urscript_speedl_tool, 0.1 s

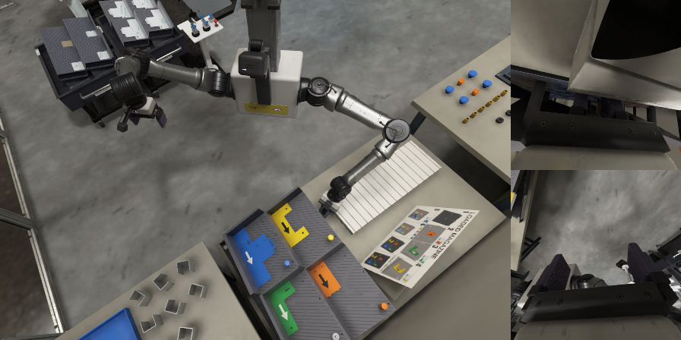R -450 814 620, 0 100 0, -99 0 17, 94. L 222 1361 430, -38 82 -43, 75 0 -66, 23. Base. Camera 1385, -7 89 44, 100 8 0

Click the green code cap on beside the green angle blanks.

speedl(in_tool([0.000, 0.000, 0.000, 0.00, 0.00, 0.00]), a=5) # right
rq_move(0) # right
speedl(in_tool([-0.013, -0.002, -0.113, 0.00, 0.00, 0.00]), a=5) # left
rq_move(255) # left
set_base([0.000, 0.000, 0.00])
